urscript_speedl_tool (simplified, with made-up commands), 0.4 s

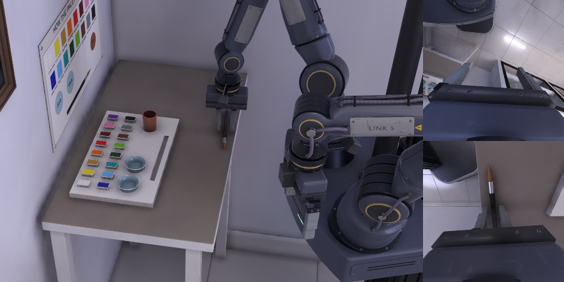R 76 1188 1558, 0 100 -1, -100 0 6, 25. L 197 939 970, 0 100 0, 20 0 -98, 110. Base. Camera 1209, 2 62 78, 100 -3 0

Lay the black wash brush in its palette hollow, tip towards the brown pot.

right: speedl(in_tool([0.000, 0.000, 0.011, 0.00, 0.00, 0.00]), a=5)
right: rq_move(237)
left: speedl(in_tool([-0.001, -0.001, 0.000, 0.00, 0.00, 0.00]), a=5)
left: rq_move(0)
set_base([0.000, 0.000, 0.000])
